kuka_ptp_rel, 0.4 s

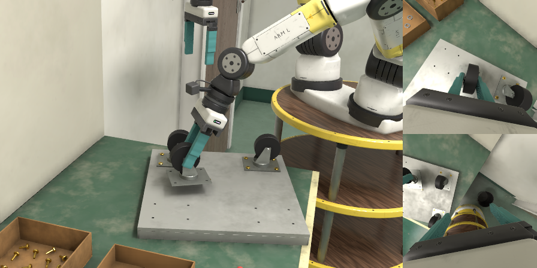R joints -8 14 -5 105 -9 62 8, 536 -158 292, 0 0 -100, 0 -100 0, 110. L joints 27 46 42 102 -70 32 40, 713 115 115, 40 -10 -91, -26 -97 0, 33. Camera 1245 1061 655, -47 -79 -40, -87 49 6

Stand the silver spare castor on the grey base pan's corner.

L: PTP_REL {A1 15.61, A2 -3.69, A3 5.83, A4 8.47, A5 2.64, A6 -3.78, A7 -14.45}
L: GRIP(0.0)
